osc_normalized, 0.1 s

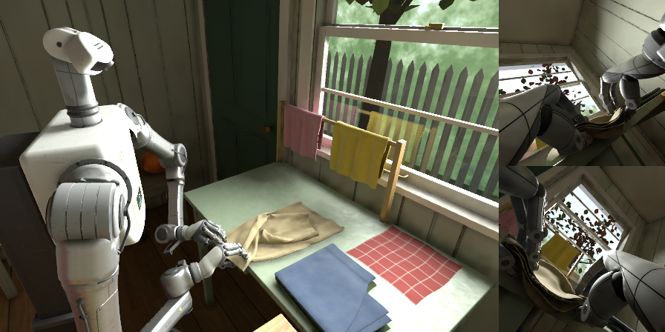R 401 37 822, 86 11 -50, 49 7 87, 18, tips 15 30 134, 23 61 131, 6 67 133, -11 72 132. L 359 139 819, 79 -43 -43, -38 21 -90, 1, tips 16 -37 135, 26 -54 136, 8 -55 136, -11 -51 132. Base. Camera 218 -732 1598, 25 85 -46, 96 -29 -2

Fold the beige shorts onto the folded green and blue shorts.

[-0.004, -0.004, -0.003, 0.000, 0.000, 0.000, 1.00, 0.013, 0.039, -0.024, -0.005, -0.049, -0.010, -0.003, -0.054, -0.008, 0.000, -0.022, 0.000, 0.000, 0.000, 0.000, 0.000, 0.000, 0.000, 1.00, 0.000, 0.000, 0.000, 0.000, 0.000, 0.000, 0.000, 0.000, 0.000, 0.000, 0.000, 0.000, 0.000, 0.000, 0.000]
